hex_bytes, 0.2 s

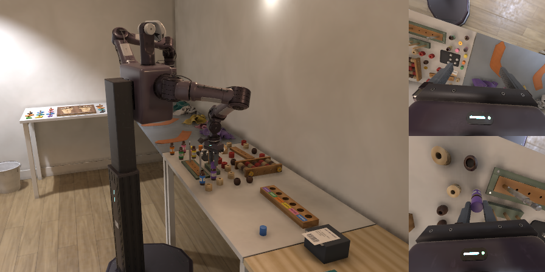R 50 709 1773, 0 100 0, -67 0 75, 28. L -224 365 2253, 0 100 0, -54 0 84, 110. Base. Camera 809, 0 30 95, 100 0 0

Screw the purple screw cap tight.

8117EF819818811AC7FFF8048037FF800800800000800800800
